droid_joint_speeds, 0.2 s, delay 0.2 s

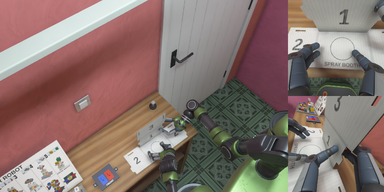R joints 7 15 67 61 -106 -24, 582 -65 864, 44 86 -25, 87 -33 37, 0, tips 0 -2 140, 12 15 146, -12 9 145. L joints -29 -11 102 23 -42 90, 505 17 809, 70 7 -71, 0 -100 -10, 83, tips 0 51 146, 12 -49 147, -12 -49 147. Torso joints 639. Base. Camera 9 460 2400, 44 -32 -84, -59 -81 -1

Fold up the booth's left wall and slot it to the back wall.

[0.00, 0.00, 0.00, 0.00, 0.00, 0.00, 1.00, 0.000, 0.000, 0.000, 0.000, 0.000, 0.000, 0.000, 0.000, 0.000, 0.71, 0.21, 0.03, 0.74, -1.01, -0.27, 0.63, 0.000, -0.040, 0.000, 0.000, 0.041, 0.000, 0.000, 0.040, 0.000, 0.000, 0.000, 0.000, 0.00]
